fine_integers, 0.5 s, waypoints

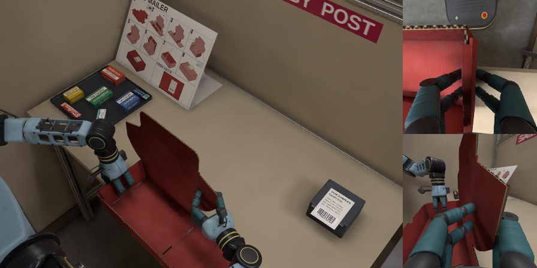R 494 -152 943, 28 96 -3, 96 -28 -1, 0, tips 19 3 126, 19 15 129, -19 13 131, -19 0 129. L 414 95 831, -1 -17 -98, 3 98 -17, 14, tips 19 15 128, 19 -15 128, -19 -15 128, -19 15 129. Base. Camera 44 -576 1919, 48 44 -76, 67 -74 0
49446,-15222,94282,-14433,-10695,-13975,0,1919,287,12588,1857,1462,12935,-1857,1262,13067,-1857,3,12906,41356,9505,83102,-530,-31207,2734,1398,1850,1535,12775,1857,-1483,12801,-1857,-1488,12827,-1857,1521,12875,0,0,0

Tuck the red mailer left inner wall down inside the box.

49387,-15199,93576,-14669,-10775,-13719,0,1897,1783,11679,1857,-1875,10820,-1857,-2085,10754,-1857,3049,10323,41475,9756,83001,-621,-31407,1147,0,1849,-193,11972,1857,907,11514,-1857,814,11527,-1857,-1619,11005,-3,-2,-3
